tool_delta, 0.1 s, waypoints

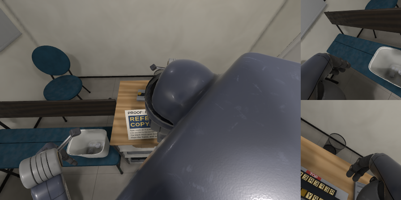R 109 559 557, 0 100 1, 11 -1 99, 52, tips 15 13 124, 23 80 126, 6 80 126, -10 40 66, -22 39 60. L -353 542 108, 0 100 0, 88 0 -47, 96, tips 15 12 123, 21 -106 124, 4 -106 125, -13 -107 122, -28 -104 102. Base. Head -62 54. Camera 772, 0 81 59, 100 0 0

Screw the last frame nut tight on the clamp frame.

R494499500500500500501t500499500i500500500m500500500r500500500l500501499 L500499500500500500500 B500500500 E501500
